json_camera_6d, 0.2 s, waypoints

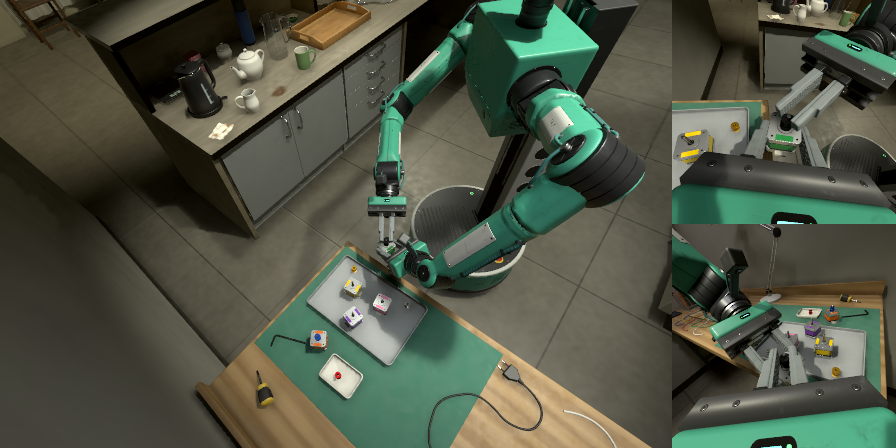R 144 40 936, -7 94 -32, -99 -2 17, 15. L 150 69 959, -43 -23 87, 82 -51 27, 42. Camera 1735, -10 -57 -81
{"right": {"position": [0.144, 0.040, 0.936], "rotation": [-0.152, -0.331, -0.931, -0.986, -0.015, 0.167], "gripper": 0.015}, "left": {"position": [0.150, 0.069, 0.959], "rotation": [-0.382, -0.828, -0.411, 0.818, -0.510, 0.266], "gripper": 0.042}}

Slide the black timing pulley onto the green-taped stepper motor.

{"right": {"position": [0.144, 0.041, 0.938], "rotation": [-0.152, -0.329, -0.932, -0.986, -0.014, 0.166], "gripper": 0.000}, "left": {"position": [0.150, 0.069, 0.958], "rotation": [-0.382, -0.827, -0.413, 0.818, -0.511, 0.266], "gripper": 0.032}}
